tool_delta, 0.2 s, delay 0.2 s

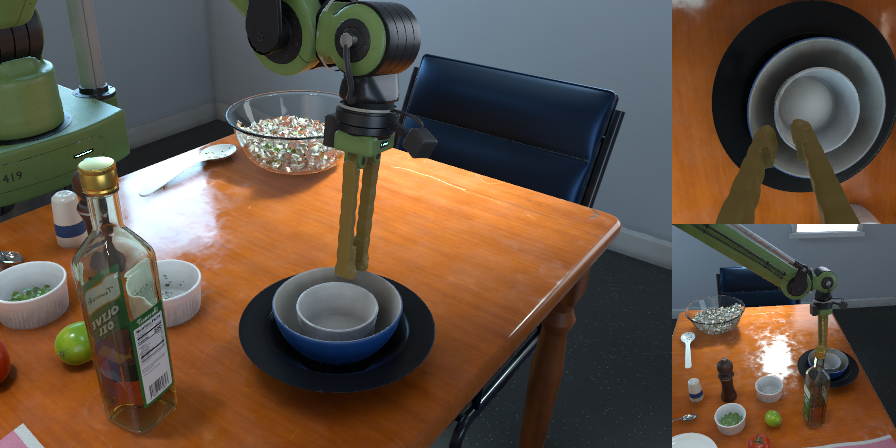R 21 419 662, -8 99 -15, -50 -17 -85, 14. Camera 523, 0 49 87, 100 0 0

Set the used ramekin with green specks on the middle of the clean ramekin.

R429514476500498511526
